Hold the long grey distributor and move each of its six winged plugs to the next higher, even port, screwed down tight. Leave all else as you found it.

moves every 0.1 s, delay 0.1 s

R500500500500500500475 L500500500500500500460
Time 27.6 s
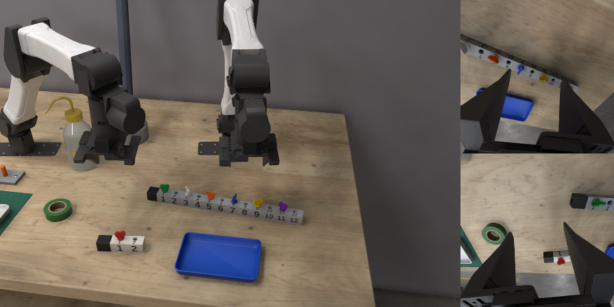C535 R435649461501600500600499504075 L510649458500600500600500504075

R501501500500496500500 L502501498500498500460
R503501500500489500500 L506501496500495500462
R505502500499482499500 L509503493500491500500
R508504500499476498500 L511504491500488500500
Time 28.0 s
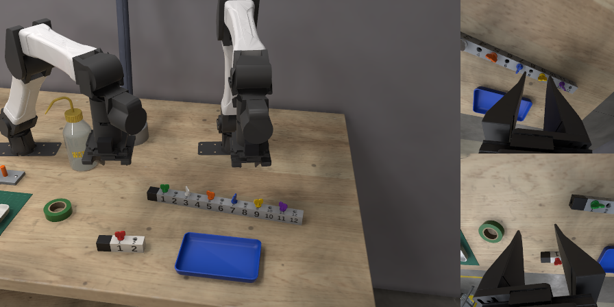C535 R437650461502600499599498515050 L512650457500600500600500509032

R509505501498472497500 L513505489500486500500
R511506501498470496500 L515506488500485500500
R512506501496469494500 L517507487499483501500
R514508501495468493500 L518508487499482501500
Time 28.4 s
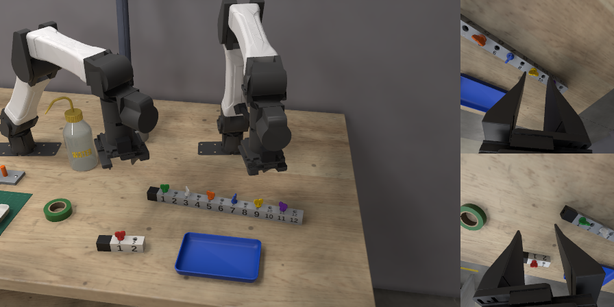C535 R440651461507600498586495550050 L517652453500600500596500528032

R515509501494468491500 L519508487499481500500
R516510501493468489500 L519509486500481500500
R515510501491470486500 L517510487500481501500
R515510500490472484500 L516511487500481501500
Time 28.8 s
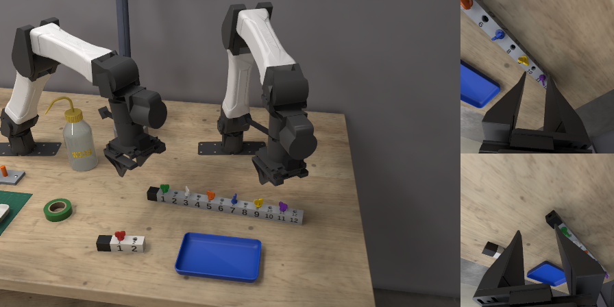C535 R445655462520598495562491578050 L523655449499600499588501548032

R514510500489476483500 L514511489500481500500
R514510500488479482500 L513511490500482500500
R513509501488482482500 L511511492499483500500
R511508501488486482500 L510510493499485500500
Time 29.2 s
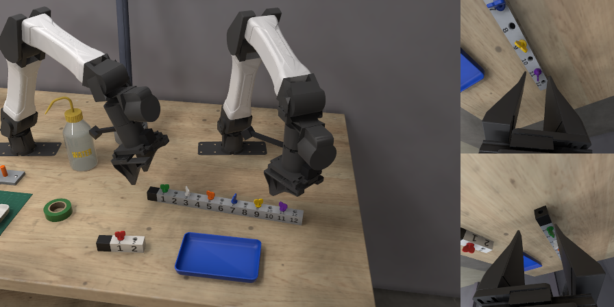C535 R451659462545589490532494595050 L529659445499600499572501569032

R509507501490489483500 L508509494500487500500
R507506501492493484500 L506508495500489501500
R505504502495495488500 L504505497500492501500
hold
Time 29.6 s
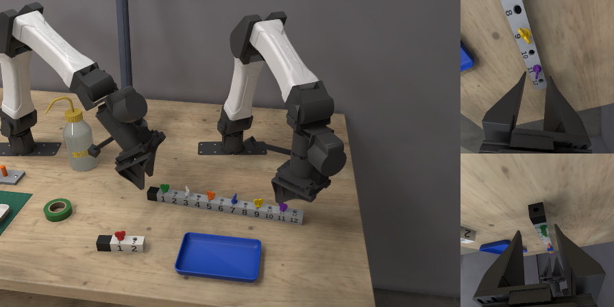C535 R454661462563576487521500598050 L531662443499600499562502579032

R501500500499499498500 L501501499500498500500
hold
R500500500
R502504500
R505509499
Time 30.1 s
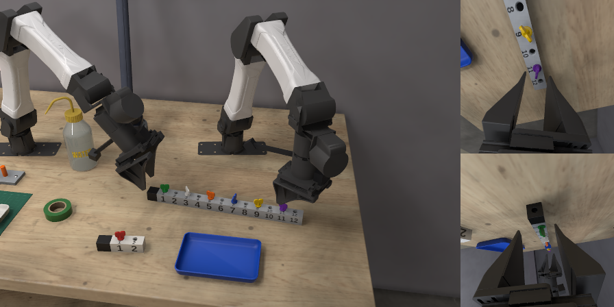C535 R454662462564575487520500598050 L532662443499600499560501580032

R507515498
R507519499
R505518499
R503514499
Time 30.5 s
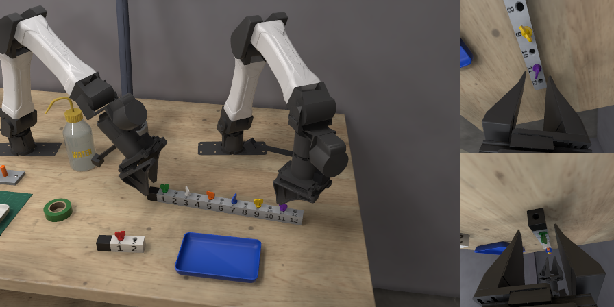C535 R456667462564575487520500598050 L532662443499600499560501580032

R502509499
R501505500
hold
hold
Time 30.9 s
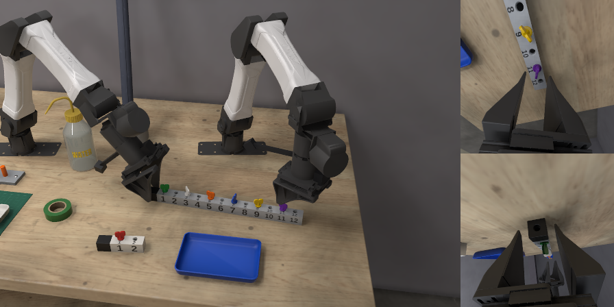C535 R457670462565575487520500598050 L532662443499600499560501580032

R500501500500500500464
L501502499499496500500
L501504499499493500500
L501507500
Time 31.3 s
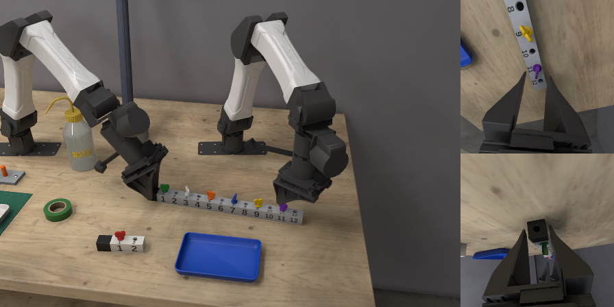C535 R457670462565575487520500598024 L532663443499600498558502581032

L500510500
L500511499
L500510499
L500508499
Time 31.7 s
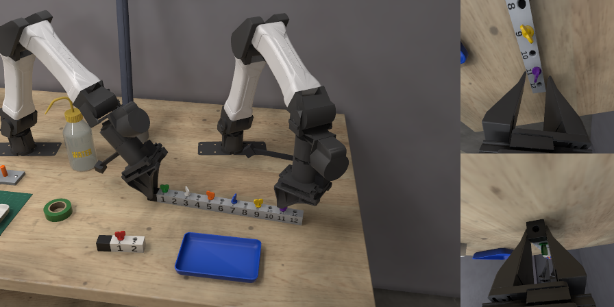C535 R457670462565575487520500598025 L532666443499600498556502583032

L499506500
hold
L500502500
hold
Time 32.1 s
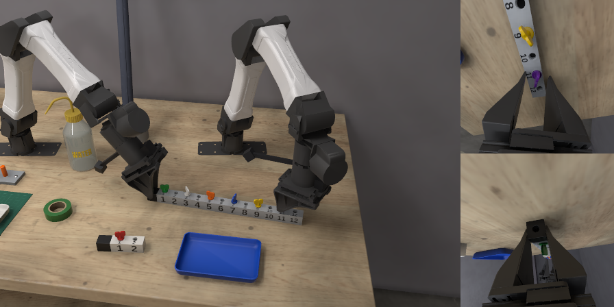C535 R457670462565575487520500598025 L532668443499600498556502583032

hold
L500500499500499500467
hold
hold
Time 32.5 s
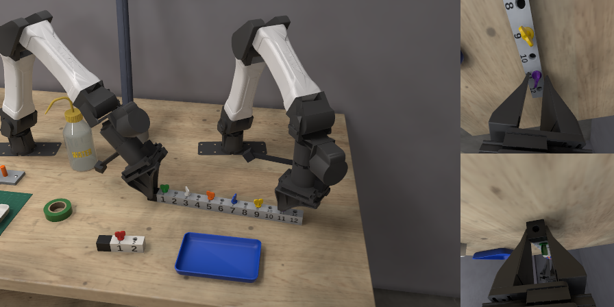C535 R457670462565575487520500598025 L532668443499600498555502583003

hold
L500501499500497500500
L500501499500482500500
L500500499500465501500
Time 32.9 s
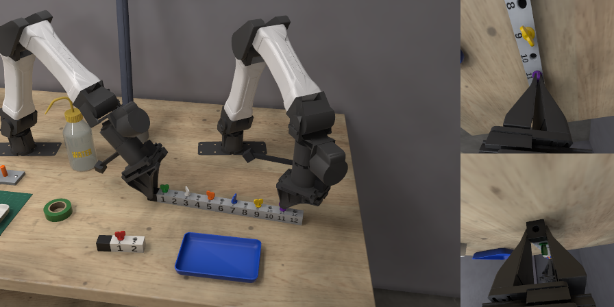C535 R457670462565575487520500598025 L532668443499600498549502587002

L500500499500453501500
L501501500501449501500
L500501500501449501500
L500500500500453501500
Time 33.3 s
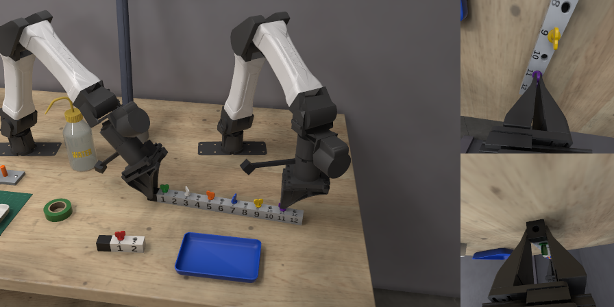C535 R457670462565575487520500598025 L532668443499600498490502599002

L500500500500468500500
L500501500500485500500
hold
hold
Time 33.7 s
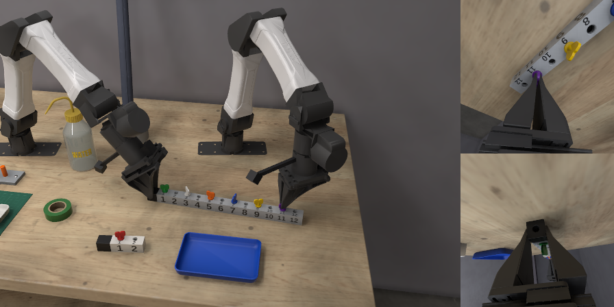C535 R457670462565575487520500598025 L532668443499600498463502593002

L501500500500525499530
L501500500500549499500
L501500500500566499500
L500500500500569499500
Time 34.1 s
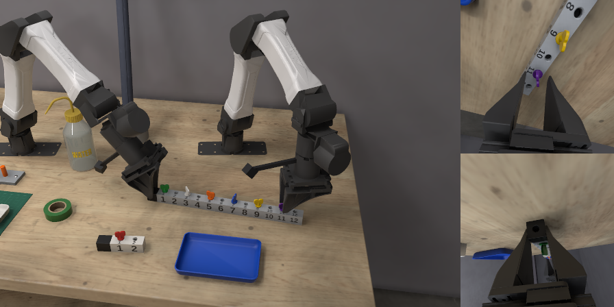C535 R457670462565575487520500598025 L532668443499600498511502599032

L500500500499569499500
L500501500499569499500
L500501500499570499500
L499501500500570499500
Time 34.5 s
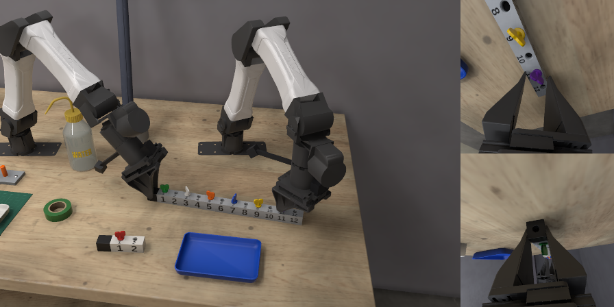C535 R457670462565575487520500598025 L532668443499600498585502553032

L499500500500570499500
L499500500499569499500
L499500500499569499500
L499500500499569499500
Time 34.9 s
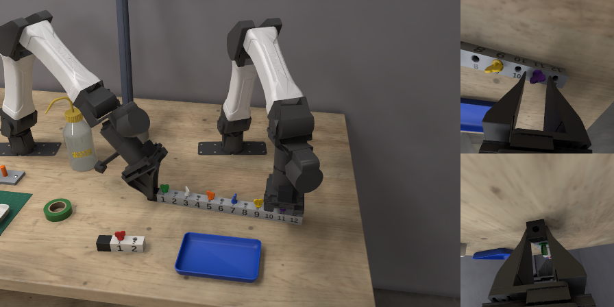C535 R457670462565575487520500598025 L532668443499600498594501466032

L500500500499569499500
L501499501499565499500
L500499500499544499500
L500500500500521500500
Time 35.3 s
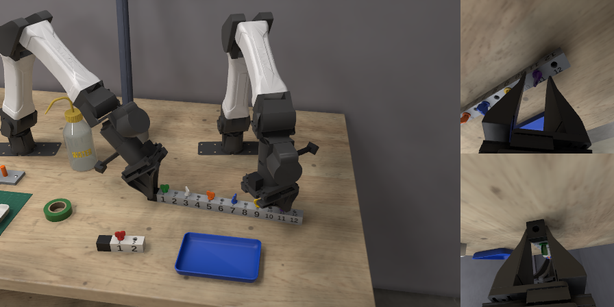C535 R457670462565575487520500598025 L532668443499600498542499409032

hold
L500500500500501500500
L500500500500500500468
L500501500500498500500
L499501500500493500500
